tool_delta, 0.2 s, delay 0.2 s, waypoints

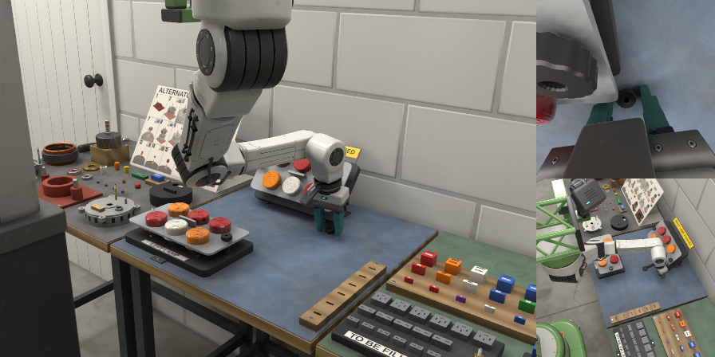R 173 596 1255, 11 98 18, 86 0 -51, 42. Base. Camera 613, 1 35 94, 100 -2 0

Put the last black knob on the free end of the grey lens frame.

R500500500501500500458 B500499500
